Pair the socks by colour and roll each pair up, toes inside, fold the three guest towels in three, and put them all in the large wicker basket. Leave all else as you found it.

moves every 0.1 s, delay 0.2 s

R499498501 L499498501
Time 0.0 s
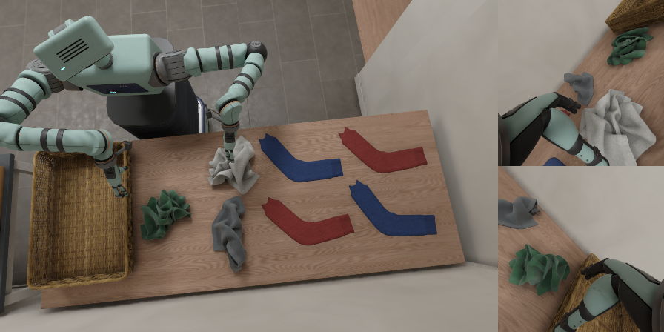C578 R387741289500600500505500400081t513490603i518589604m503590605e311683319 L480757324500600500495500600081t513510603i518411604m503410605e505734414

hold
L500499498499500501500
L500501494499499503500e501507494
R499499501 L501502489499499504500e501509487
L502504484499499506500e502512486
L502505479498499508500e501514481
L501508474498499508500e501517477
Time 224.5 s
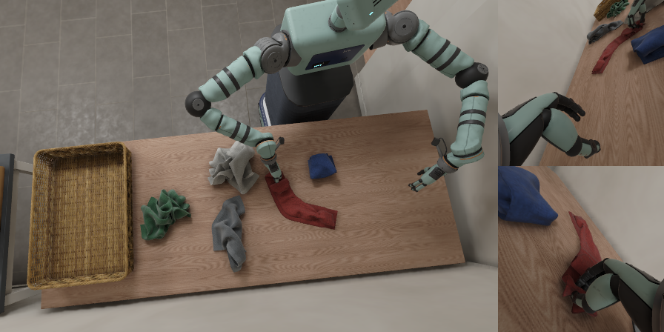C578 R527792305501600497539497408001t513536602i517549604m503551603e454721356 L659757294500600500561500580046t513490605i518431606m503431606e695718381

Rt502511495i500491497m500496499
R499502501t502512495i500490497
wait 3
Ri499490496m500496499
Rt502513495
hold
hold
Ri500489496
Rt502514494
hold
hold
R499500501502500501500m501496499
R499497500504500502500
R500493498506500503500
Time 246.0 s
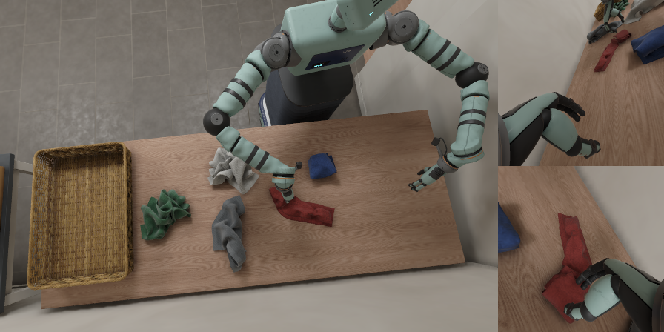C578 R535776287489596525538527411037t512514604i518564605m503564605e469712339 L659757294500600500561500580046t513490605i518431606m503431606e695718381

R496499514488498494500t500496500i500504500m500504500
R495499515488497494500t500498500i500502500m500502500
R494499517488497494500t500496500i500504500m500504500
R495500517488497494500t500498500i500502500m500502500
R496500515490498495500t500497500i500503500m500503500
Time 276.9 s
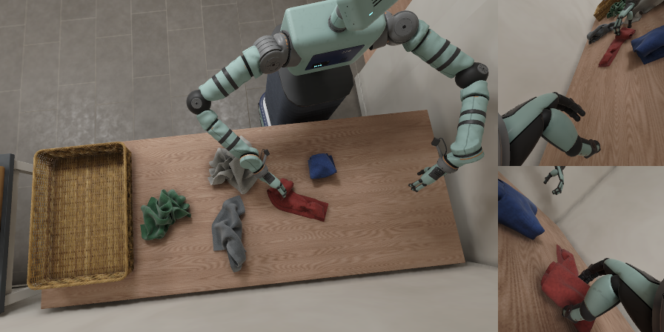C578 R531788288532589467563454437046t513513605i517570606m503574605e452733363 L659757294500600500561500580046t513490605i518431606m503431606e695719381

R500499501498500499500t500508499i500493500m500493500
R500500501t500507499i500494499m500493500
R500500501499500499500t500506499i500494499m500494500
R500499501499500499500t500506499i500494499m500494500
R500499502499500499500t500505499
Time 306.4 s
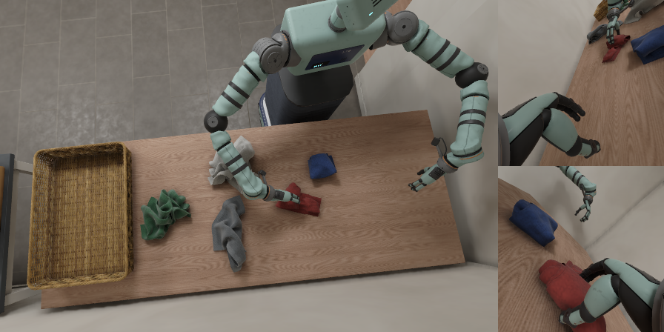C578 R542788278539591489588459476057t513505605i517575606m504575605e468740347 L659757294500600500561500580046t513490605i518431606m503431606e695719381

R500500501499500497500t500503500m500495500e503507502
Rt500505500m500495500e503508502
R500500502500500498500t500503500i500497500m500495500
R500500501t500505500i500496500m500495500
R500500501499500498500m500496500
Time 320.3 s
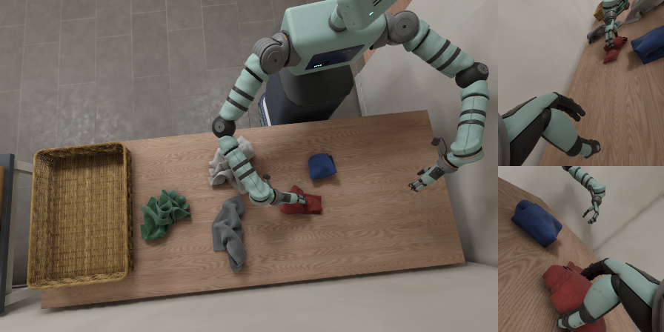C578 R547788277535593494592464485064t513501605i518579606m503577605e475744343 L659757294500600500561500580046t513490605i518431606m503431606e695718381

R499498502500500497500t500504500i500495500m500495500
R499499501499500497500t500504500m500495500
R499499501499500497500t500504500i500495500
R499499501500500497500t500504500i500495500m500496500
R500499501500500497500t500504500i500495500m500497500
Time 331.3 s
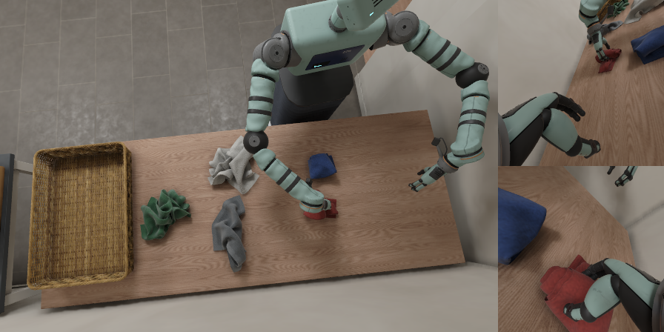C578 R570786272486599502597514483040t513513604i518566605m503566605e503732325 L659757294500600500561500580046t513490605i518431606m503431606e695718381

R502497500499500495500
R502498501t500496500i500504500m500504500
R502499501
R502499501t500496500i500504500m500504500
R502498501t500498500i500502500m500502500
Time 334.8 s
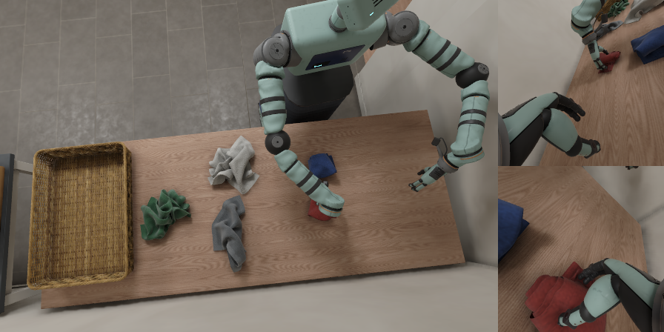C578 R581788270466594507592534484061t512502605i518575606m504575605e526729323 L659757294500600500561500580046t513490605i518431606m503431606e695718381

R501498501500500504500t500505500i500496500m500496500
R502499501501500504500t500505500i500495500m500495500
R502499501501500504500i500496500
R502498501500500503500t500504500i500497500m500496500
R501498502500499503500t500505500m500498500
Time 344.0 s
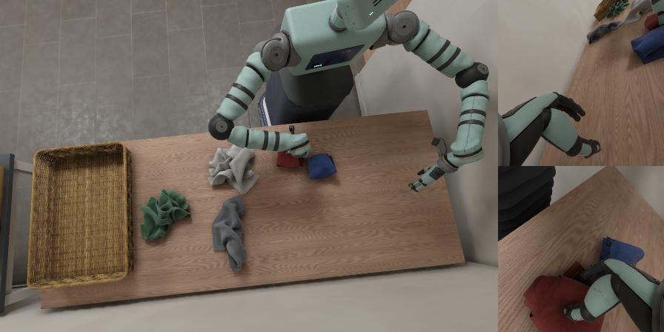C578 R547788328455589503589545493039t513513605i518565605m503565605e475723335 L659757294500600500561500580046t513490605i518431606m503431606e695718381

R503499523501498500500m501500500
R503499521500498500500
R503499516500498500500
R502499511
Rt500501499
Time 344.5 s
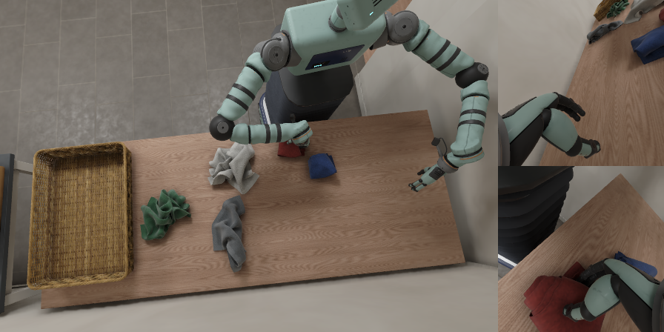C578 R549788340455589501589545497039t513513605i518565605m504565605e476725335 L659757294500600500561500580046t513490605i518431606m503431606e695718381

hold
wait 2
Rt501500500
R500499500
hold
R500499500
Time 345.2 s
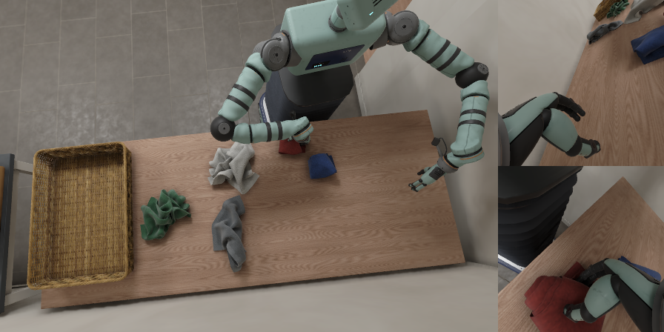C578 R549788341455589501589545498039t513514604i518565605m504565605e476725335 L659757294500600500561500580046t513490605i518431606m503431606e695718381

hold
hold
R500499501500500498500 L498498502
R501498501500499495500t500499501i500501500m500501500 L495498503m500501500
R501498501500499493500 L492499505499499501500t500495500i500503500m500502500
R500497501499500492500t499498501i500502500m500502500 L490499507t500498500i500502500
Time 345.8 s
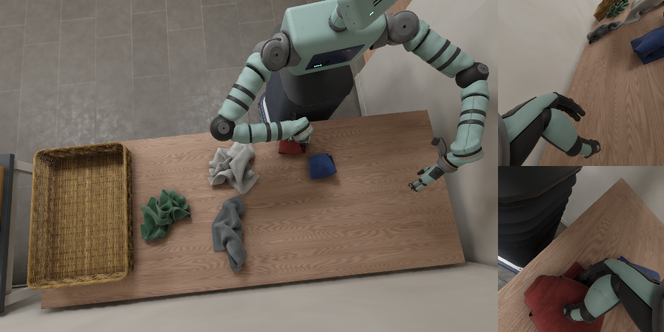C578 R550788341458591501591542499039t513513604i518565605m504565605e475725336 L658757294500600500561500580046t513490605i518431606m503431606e695718381

R500496501499500492500 L489499508499499501500t500494499i500504499m500502499
R500495501500500492500 L489498508498498501500t500500499i500501500m500502500
R500495501500500493500t500500499 L488499509498498501500
R501495501500500494500 L487500510498499502500t500501500i500501500m500502500
R500494501500500494500 L486500511498499502500t500496500i500503500m500501500
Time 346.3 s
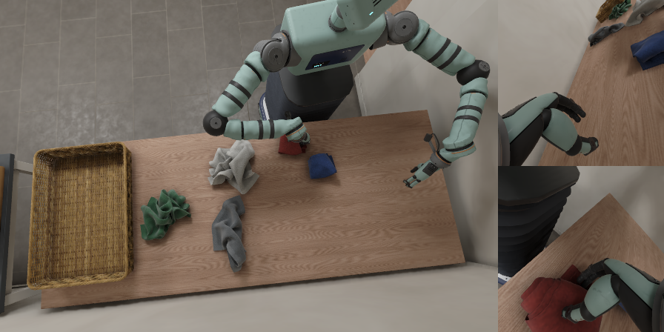C578 R550786341472596500596528499044t512511605i518567605m504567605e468725341 L652757298498600497558504581039t513486604i518434605m503434605e697718384

R500493501500500494500t500501500 L486500512498498502500t500498501m500502500
R500492501500500494500 L484500513497497502500t500497500
R500490501500500494500 L483501514496497503500t500491499i500506499m500504499
R499489501500500495500t500505500i500497500m500498500 L482502516496497503500t499500500i500501500m500501500
R500489501499500496500t500502500i500499500 L482502516496497503500t500495499i500504499m500502499
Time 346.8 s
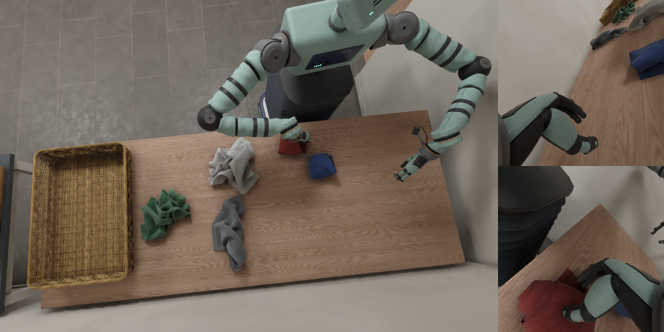C578 R551783341483598500598517499043t513512605i518567605m504567605e464723344 L644758304494599491554511583032t513482604i518438605m503437605e699719389

R500490501499500496500t500504500i500497500 L482502516496497503500t500501500i500501500m500501500
R500490501500500497500t500499500i500501500 L482503516496497503500t500499500i500501500
R501492500 L483503515496497503500t501493499i500504500m500502500
R504494498i500501500m500501500 L484503514496497502500t500498501i500503501m500504501
R509494492500499500500 L485503513496497502500t500498501
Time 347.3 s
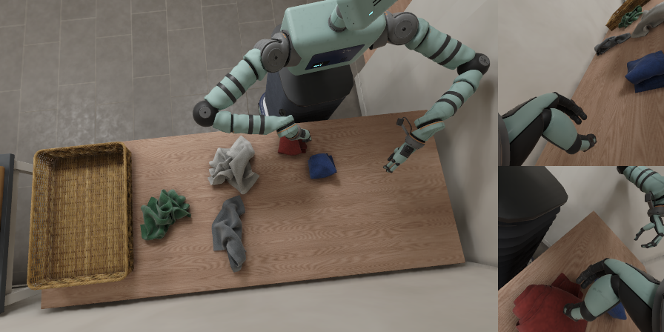C578 R551778341488599500599512499039t513514605i518565605m504565605e461720346 L634761312490598483548520585026t513479604i518441605m504439605e701723393

R514495486500498501500t500499500 L485503513496497502500t499499501i500503500m500504500
R521495480500497502500 L485503513496497502500t500499500m500501500
R526495476500497503500t500499500i500501500m500501500 L486503513496498502500t500492498i500506498m500503499
R529495473499497503500 L487504513496498502500t500499500i500501500m500502500
R530495471499496503500t500498500i500502500m500501500 L486504513496497502500t500495498i500503499m500502499
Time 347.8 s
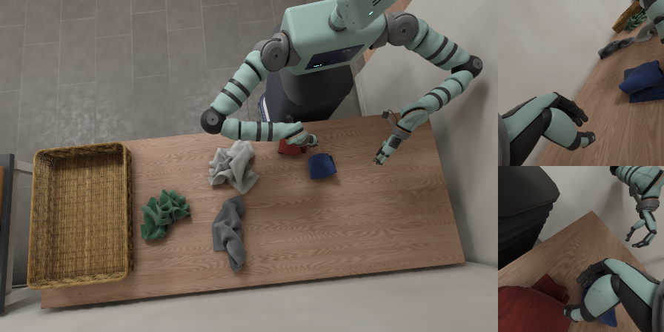C578 R561776332485599500599515503041t513513605i518566605m504566605e472722337 L626763318488596474542528586017t513475604i518446605m504443605e700730395

R531495471499495504500t500499500i500501500 L486504513496497502500t500502501i500499501m500501500
R530496473499495504500t500498500i500501500m500501500 L486504512497498502500t500499501i500502501m500504501
R528497476499496504500i500501500 L486505512497498501500m500504501
R525497479499496504500m500501500 L485505512496497501500t500497500i500503500m500505500
R519497486498496504500 L484505511496497502500t500495499i500504499m500502499
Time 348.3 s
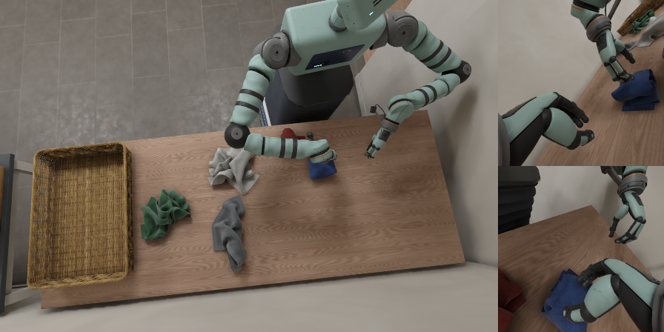C578 R577774316478598498597522511044t512511605i518567605m504567605e493723326 L618766324486593467537536586012t513473605i518448606m504448606e697741396

R514498493498496504500i500501500m500501500 L484506511496497502500t501490497i500508498m500503499
R510500497499497504500 L483507510496498501500t500499500i500501500m500501500
R507501500499498503500t500499500i500501500m500501500 L482507510496498501500t500496499i500503499m500503500
R505503502499498503500 L482508510497497501500t499503501i500499501m500501500
R505504502498497504500i500501500m500501500 L482510509497497501500t500499500i500502500
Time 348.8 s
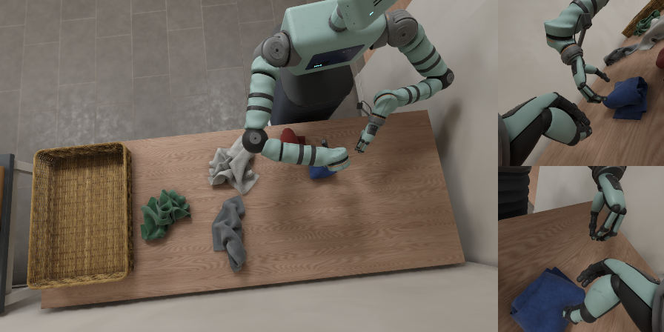C578 R585774311470595495594530517045t512510605i518568605m504568605e505721323 L609770329485590459531543585002t513467603i518454605m504451605e690755397

R504506502498497505500 L482511509496498501500t501493498i499505499m500502499e484521504
R503507503499498505500 L483510508496498501500t500498501i500503500m500504500
R502505503499498503500 L485508507497498501500i500503500
R500504503499499502500 L489506505498499501500t500499501m500504500
L494502503i500502499m499500500
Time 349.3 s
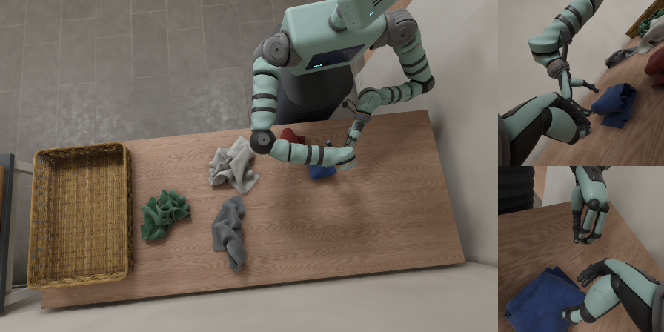C578 R587778312463593491590538521047t512510605i518569605m504569605e511722322 L600776333486587453526549583000t513466604i518456605m504455605e680767400

R500499501 Lt501491497i499506498m500502499
R500498500500500500500 L499499501t501490496i499507498m500502499
Lt500496499i500503499m500501500
hold
Li500504499
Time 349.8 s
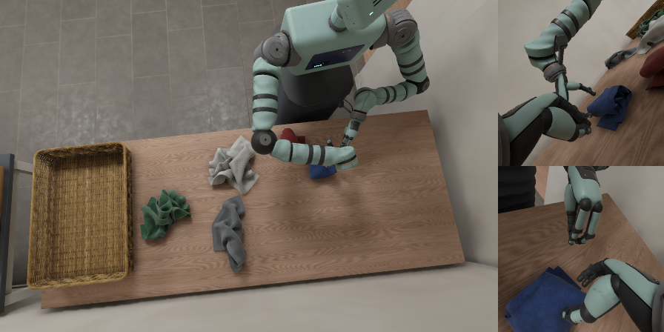C578 R587779312462592491590539521047t512510605i518569605m504569605e512722322 L598777334485587452526550583000t512464604i518457606m503457605e679768400

R499500501t500499500i500501500m500501500
R499503501
R500507501t500498500 Lt501496499m500501500
R500509500
R499509500
R499508500500500499500 Lt501496499
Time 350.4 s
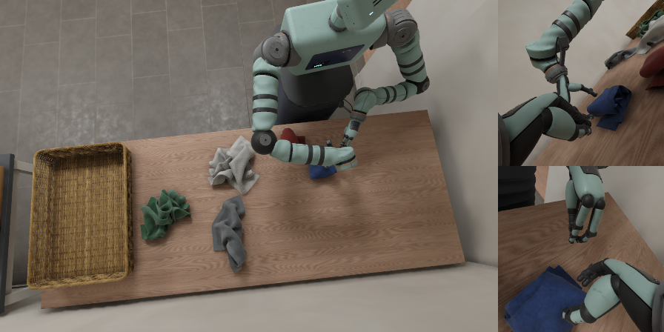C578 R587781312462592491590539521049t512509605i518570605m504570605e512724322 L598777334485587452526550583000t512464605i518457606m503457605e679768400

R500507500500500500500t501501500i500499500
R499506501500500503500
R498504501498500506500t500505500i500496500m500496500 Lt501497499i500502499m501501500
R498503500497500510500t500504500i500497500m500499500
R498502500497500511500t500502500m500498500
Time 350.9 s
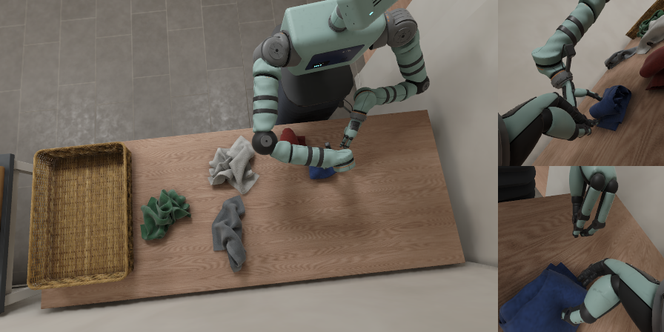C578 R587786312460591491589541521048t513509605i518569605m504570605e514726322 L598777334485587452526550583000t512464605i518457606m503457605e679768400

R497501501498500509500
R496500501t500505500i500497500m500498500
R496499500500500500500t501509499i500494500m500497500
R495499500501500497500t500508499i500495500
R495498500501500495500t500501500i500499500m500499500
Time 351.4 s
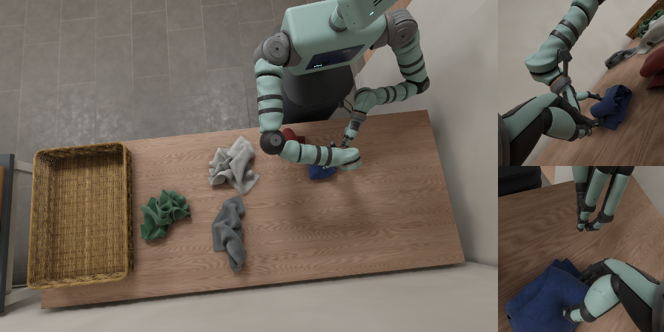C578 R585787311447584488582554519041t513513605i518566605m504567605e519723322 L599777334485587452526550583000t512466605i518459605m504458605e679768400

R496498500501500494500t499492500i500507500m500504500 Lt500496499
R496498500501500494500t500489500i500509500m500506500
R495498500501500494500t500493500i500505500m500503500
R495498500501500493500t500492500i500507500m500506500 Lt501497499i500499500
R495499500502500494500t500496500i500503500m500503500
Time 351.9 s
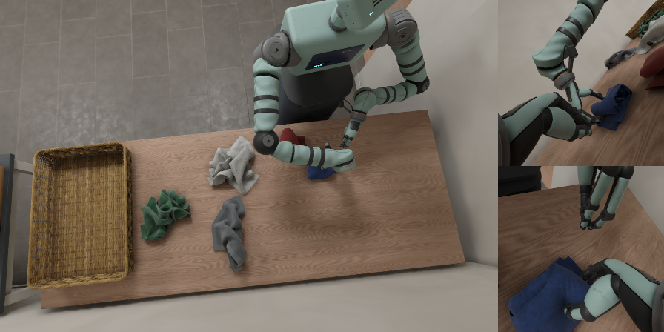C578 R583787311456589490587545520046t513511604i518569605m504570605e512725323 L598777334485587452526550583000t512466605i518459605m504458605e679768400

R496498499502500495500t500492500i500507500m500507500
R496498500501500495500t500497500i500503500m500502500 Lt500496498
R496498500500500495500t500493500i500507500m500506500
R496499500501500496500t500497500i500503500m500503500 Lm500501500
R496499501501500497500t500494500i500506500m500507500 Lt501495498i500500499m500501499
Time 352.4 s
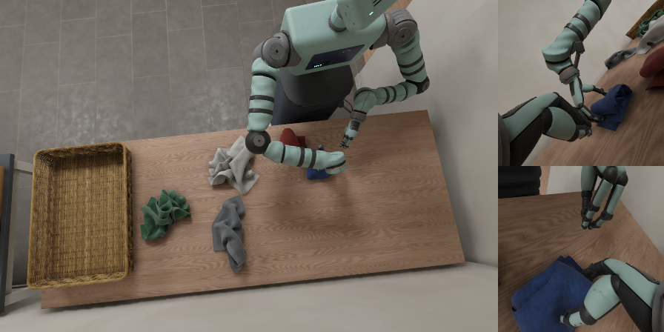C578 R581787310466594492591535521059t513503604i518575605m504575605e505728324 L598777334485587452526550583000t512466605i518459605m504458605e679768400

R496499500500500497500t500497500i500503500m500503500
R497499500501500497500t500494500i500506500m500506500
R496499501501500497500t500496500i500503500m500503500
R496499500500500497500t500495500i500505500m500506500
R497498500500500498500t500497500 Li501500500
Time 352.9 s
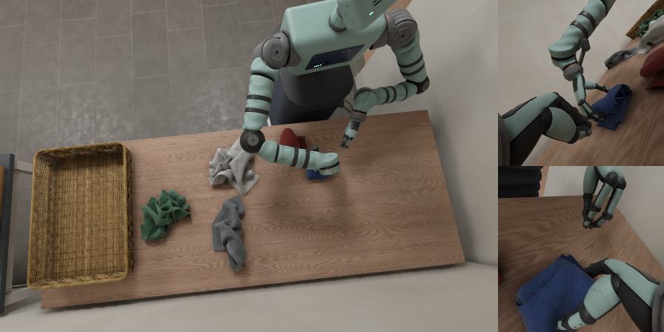C578 R580787310472596494593529522075t512496604i518583605m504583605e501730325 L598777334485587452526550583000t512466604i518459605m504458605e679768400

R498499501501500499500t500497499i500503499m500504500
R498499501
Lt500496499
hold
hold
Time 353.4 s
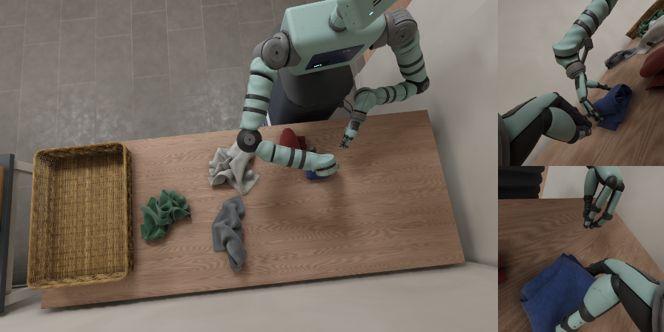C578 R578787310474596494594526522081t512491604i518587605m504588605e499730326 L598777334485587452526550583000t512466604i519459605m504458605e679768400

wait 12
Lt500495499
hold
hold
Lt501497499i499500500m500501500
hold
L498501499
L496504496t500496498
L493508494i500502499
L491510492
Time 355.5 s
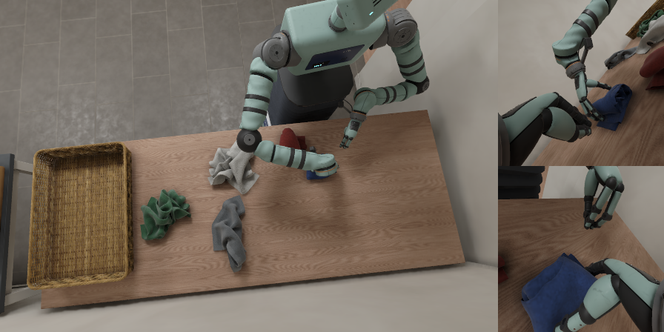C578 R578787310474596494594526522081t512491603i518588604m504588605e499730326 L598778333485587452526550583000t512465604i518457606m504458605e678769400

L491511491
L490510492
L491508492
L491507493e492501492
L491506494e492501492
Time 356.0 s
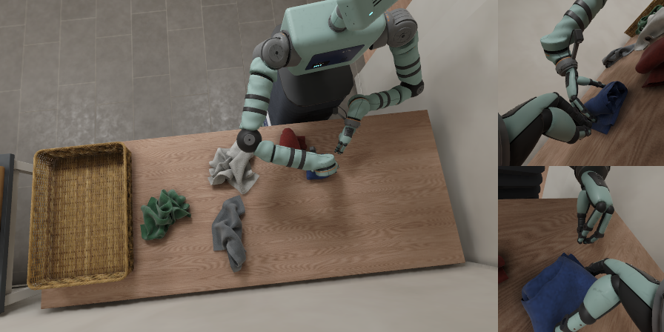C578 R578787310474596494594526522081t512491603i518588604m504588605e499730326 L593784328485587452526550583000t511466604i518460605m504458605e673771397

L491505495e492502493
L491503495e491502494
L491502495e491502494
L492502497e492501494
L493502498i500499500
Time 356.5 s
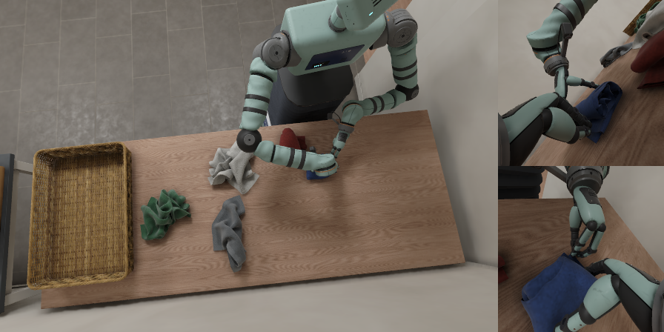C578 R578787310474596494594526522081t512491603i518588604m504588605e499730326 L588787324485587452526550583000t511466604i518460605m504458605e668773394

L496502499i500501500
L498503500t502489497i499504498m500503499
L499502501t503482493i499510495m500505497
L500501501t503479491i498513494m500506497
Li497512494
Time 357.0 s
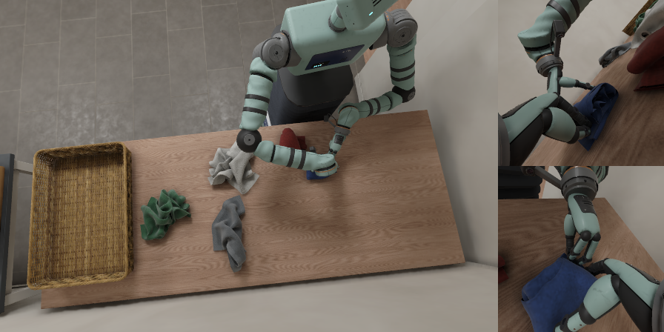C578 R578787310474596494594526522081t512491603i518588604m504588605e499730326 L586790323485587452526550583000t512464604i518459605m504458605e666773393

Li496508497
L500499501t504484493i498510495
Li500511495m501507496
hold
hold
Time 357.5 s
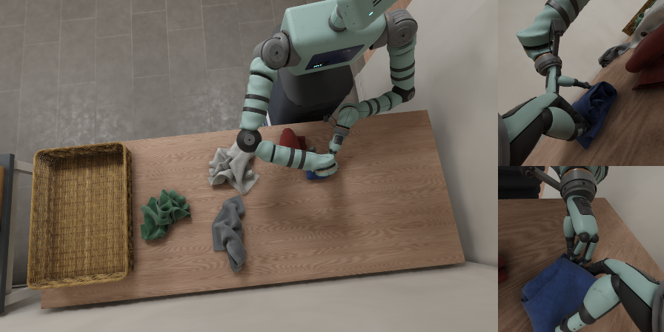C578 R578787310474596494594526522081t512491603i518588604m504588605e499730326 L586790323485587452526550583000t510459602i516462604m503457606e666773393

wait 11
R501497501499500501500 L500499501
R502496501499500503500t500501501i500499501m500499500 L500500501
R503495501498500506500
R503493501498501508500t500502501i500498501m500497500 L500500501500499500500
R502491501498501509500m500498500 L501500501
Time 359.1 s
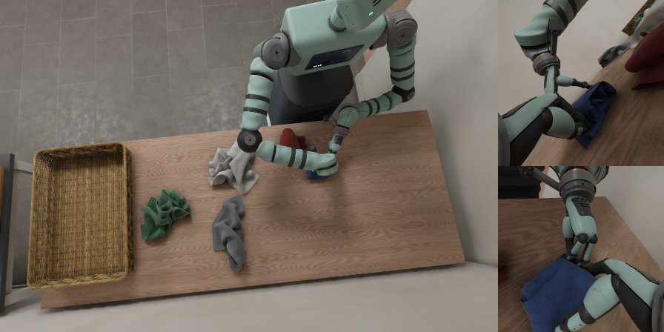C578 R579787310471595493593530522081t512491604i518588605m504588605e502728325 L586791323485587452526550583000t511458603i517462604m504457605e666774393

R501491501498500509500t500503501i500497501m500498500 L502499500
R501493502498500507500t500504501i500499500m500499500 L502499500
R500495501498500506500t500508502i499497501m500499500 L503499500
R498497500499500505500t500502500i500498500m500497500 L505499499
R498497500500501503500t500501500i500502499m500499500 L507498499501501500500
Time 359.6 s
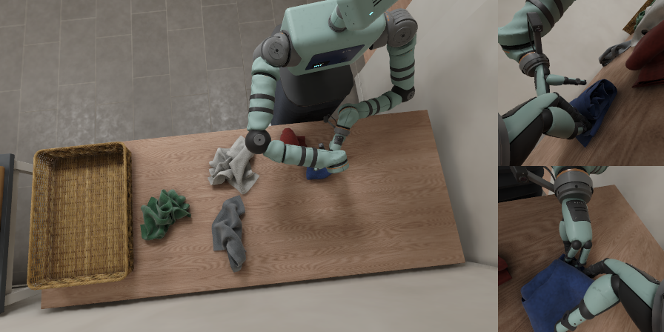C578 R579783310457590490587544519077t512495605i518584606m504585605e508722322 L587791323486587452525550583000t511458603i517462604m504457605e666774394

R497498500500502502500t500497499m500498500 L510498498
R496499499499502502500t500500499i500502499m500498500 L511498497
R496499499499502502500i500501499 L512498497501501499500
R497498499500502502500i500501499 L513498497502501499500
R497498499500502501500i500503499 L512498497e512489496
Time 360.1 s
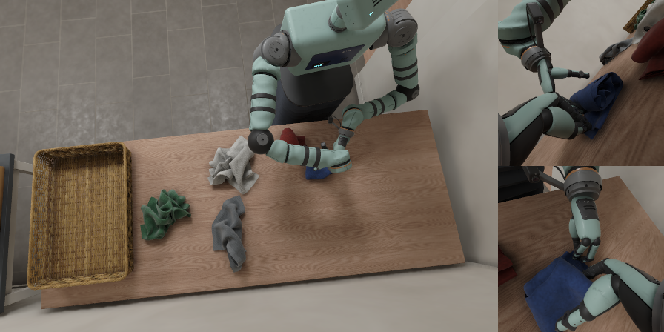C578 R577783309451587490585550517072t513497605i518581607m504583605e509721322 L592791321485587453526549583000t511458603i517462604m504457605e672770394

R497498499i500503498 L511499497501501500500
R497499498500501500500t500502500i500507498 L512499497502501499500
R498499498500502500500t500507501i500504499m500498500 L512498497
R498498498t500499500i500503498m500499500 L511498497502501499500
R498498498499501500500i500501499 L512499497t503496499i500502499m500503498
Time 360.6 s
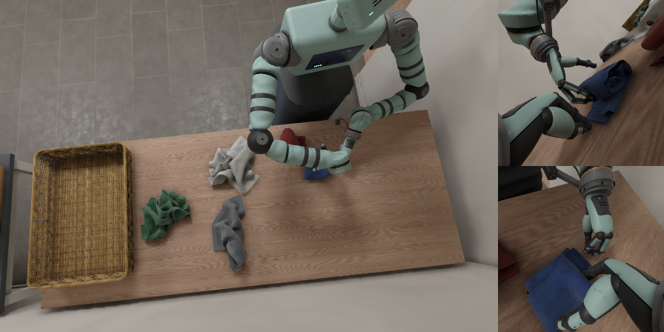C578 R576783308450586492585551514070t513498604i517581607m504582605e509721322 L599791319486589457528546584000t511458603i517462604m504457605e678765393

R498498498i500502499m500501500 L512499497502501500500t502500499i501499500m499502499
R498499497500501500500 L512498496502501499500t501503500i501497501m499501500
R498499497500502500500i500503498 L512498496502501499500t500502500
R499498497i500503498 L512499496503501499500t500501500i501499501
R499498497500501500500t500504501i500506499m500499500 L513499496503501499500
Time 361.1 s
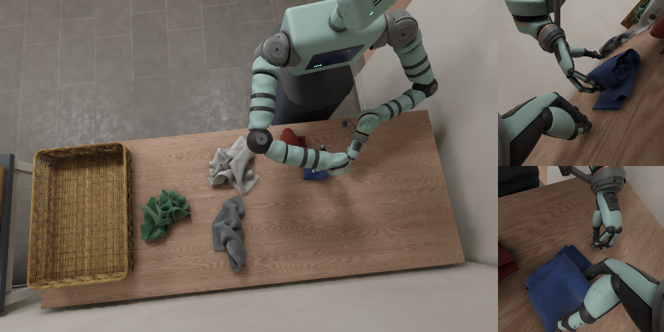C578 R575783306450586493585551512070t512497604i517579607m504581605e508720322 L605791317486591460530542585000t511459602i519460605m503457606e683759393

R499499497t500509501i500503499m500497500 L513498497502502499500
R499499497500501500500t501512501i500499500m500496500 L510498497502501499500t500502500i501499500m500501500
Rt500510501m500496500 L507498498
R499498500t500493499i500500499m500502500 L503499500i501498501
hold
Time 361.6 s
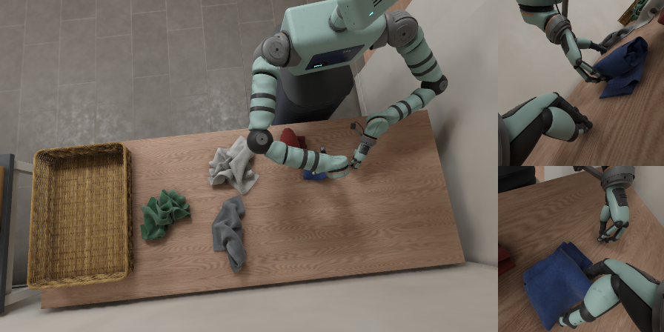C578 R575783304450586494586551510061t513506605i517581606m504579605e509720322 L612791315487593465533538587000t510460602i519461604m502457606e688754392

Lt500500499
hold
Lt499500500
hold
Li501499500
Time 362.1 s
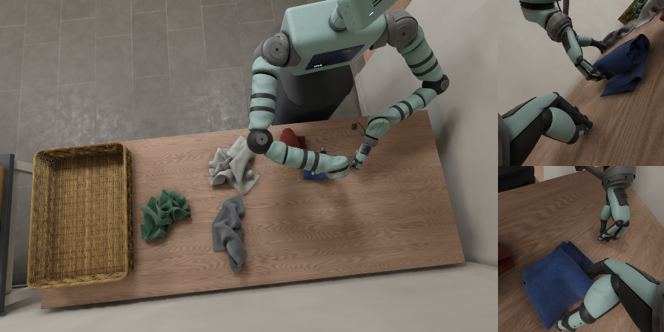C578 R575783304450586494586551510071t513498604i517582605m504581605e509720322 L613791315487593465533538587000t510461602i520460605m502457606e688754392

L497495502501500499500t499502501i501497501m500499500
L494492503502500499500t499505501i501495502m500498500
L490489503504500499500t499512501i502488503m500491501e497492487
L487487504505499498500t499507501i501493502m500497500e494492483
L486488505505499498500t500509501i500492501m500493500
L485490504505499498500t501506500i499494499
